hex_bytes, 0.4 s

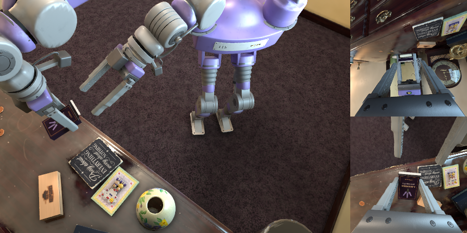R -244 509 276, 12 99 8, 58 -1 -81, 54. L -179 468 306, -72 53 -45, 52 -1 -85, 66. Camera 616, 3 87 49, 100 -4 0

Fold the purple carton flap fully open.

73575A9DE8336E552460583494E57F8008008002C2
